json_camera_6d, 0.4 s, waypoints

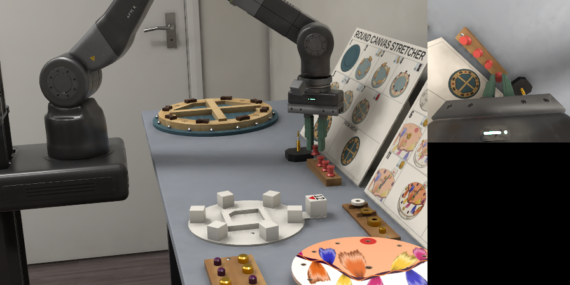R 222 5 1548, 4 96 27, -89 -9 45, 14. Base. Camera 488, -5 -96 -27
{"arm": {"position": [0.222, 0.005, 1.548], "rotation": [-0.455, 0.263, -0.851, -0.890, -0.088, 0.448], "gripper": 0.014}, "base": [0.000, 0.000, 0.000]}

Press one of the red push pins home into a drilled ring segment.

{"arm": {"position": [0.227, -0.050, 1.552], "rotation": [-0.454, 0.277, -0.847, -0.889, -0.086, 0.449], "gripper": 0.000}, "base": [0.000, 0.000, 0.000]}
